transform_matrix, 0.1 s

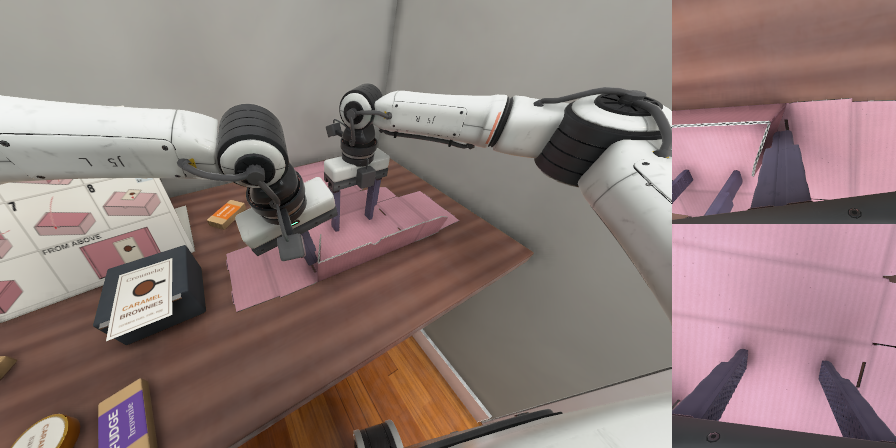R 547 -152 15, 2 0 -100, 24 -97 0, 85. L 429 -31 44, 22 -17 -96, -23 95 -22, 0. Base. Head -13 43. Camera 149 -18 387, 71 -16 -68, -22 -97 0
right matrix: 0.970 0.242 0.019 0.547 0.242 -0.970 0.004 -0.152 0.019 0.001 -1.000 0.015; gripper: 0.085
left matrix: -0.949 -0.227 0.218 0.429 -0.266 0.949 -0.171 -0.031 -0.168 -0.220 -0.961 0.044; gripper: 0.000
base: 0.000 0.000 0.000
head: -0.226 0.751

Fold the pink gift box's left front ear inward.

right matrix: 0.969 0.246 0.001 0.542 0.246 -0.969 -0.002 -0.154 0.000 0.002 -1.000 -0.005
left matrix: -0.945 -0.232 0.231 0.427 -0.279 0.940 -0.197 -0.069 -0.171 -0.250 -0.953 0.044
